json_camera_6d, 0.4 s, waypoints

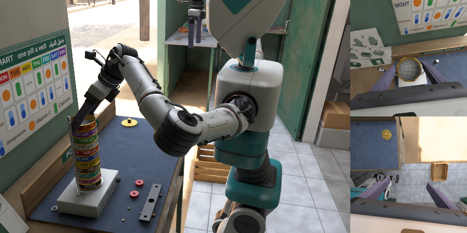R 99 -374 1532, -3 90 43, 33 -39 86, 128. L -292 12 939, -59 68 44, 18 -42 89, 93. Base. Camera 1596, 3 -90 -43
{"right": {"position": [0.099, -0.374, 1.532], "rotation": [-0.942, -0.170, 0.290, 0.334, -0.395, 0.856], "gripper": 0.128}, "left": {"position": [-0.292, 0.012, 0.939], "rotation": [-0.787, -0.603, -0.128, 0.176, -0.419, 0.891], "gripper": 0.093}, "base": [0.000, 0.000, 0.000]}

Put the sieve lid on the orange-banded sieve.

{"right": {"position": [0.099, -0.374, 1.532], "rotation": [-0.942, -0.170, 0.290, 0.335, -0.395, 0.855], "gripper": 0.128}, "left": {"position": [-0.256, -0.012, 0.922], "rotation": [-0.784, -0.610, -0.116, 0.193, -0.417, 0.888], "gripper": 0.093}, "base": [0.000, 0.000, 0.000]}
